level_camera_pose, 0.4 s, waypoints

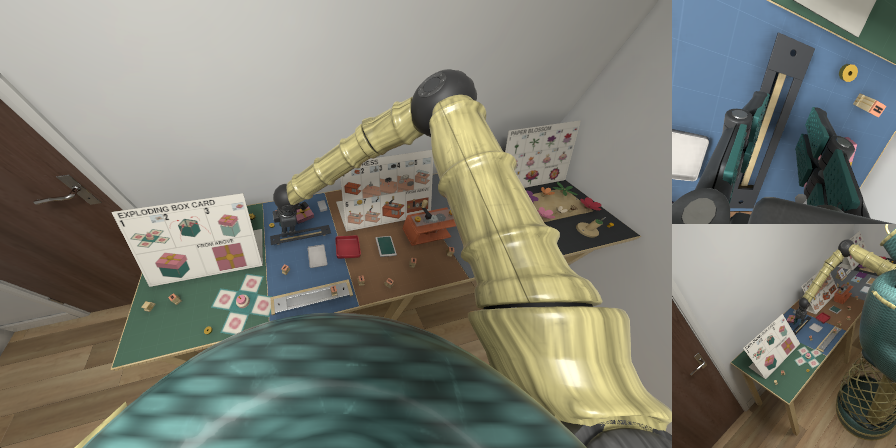R -202 729 562, -20 96 20, -28 -25 93, 39. Base. Camera 818, 0 78 62, 100 0 0
R450682390480596520472475593039 B500500500

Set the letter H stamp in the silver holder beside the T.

R427683424458591496491500600039
